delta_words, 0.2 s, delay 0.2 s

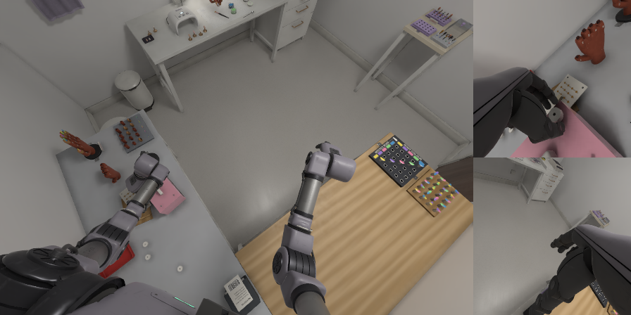R 337 737 279, 0 100 0, 38 0 93, 96, tips 15 -12 123, 26 105 124, 5 106 125, -16 106 122, -40 102 103. L -469 917 215, 0 100 -1, 89 0 46, 32, tips 15 -23 124, 23 -70 126, 5 -70 126, -12 -41 62, -27 -37 57. Base. Camera 1052, 0 93 36, 100 0 0

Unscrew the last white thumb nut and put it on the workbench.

R right 0 L right 1 away 1 tipaway 1 cw 49 close 1t500499501i500500500m500500500r500501504l500500502 B500500500
